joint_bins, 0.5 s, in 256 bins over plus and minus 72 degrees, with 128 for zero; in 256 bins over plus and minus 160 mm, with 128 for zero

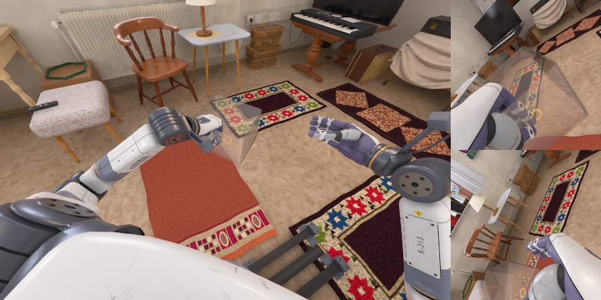R joints 22 28 -12 126 -123 61 -88, 523 -68 867, 10 99 -9, 94 -12 -31, 96, tips 15 -12 123, 21 106 124, 4 106 125, -13 107 122, -28 104 102. L joints 17 48 -17 137 35 -77 31, 483 207 742, 24 -8 -97, -93 27 -26, 0, tips 16 -38 124, 22 -51 126, 3 -49 125, -12 -47 122, -27 -48 109. Torso joints 463. Head 22 50. Camera 122 29 1170, 59 24 -77, 38 -93 0

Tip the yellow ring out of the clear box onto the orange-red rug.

128 128 128 128 128 128 128 255 128 128 128 128 128 128 128 128 128 128 128 128 128 128 128 128 128 128 128 128 128 128 0 127 127 128 128 128 128 128 128 128 128 128 128 128 128 128 92 128 128
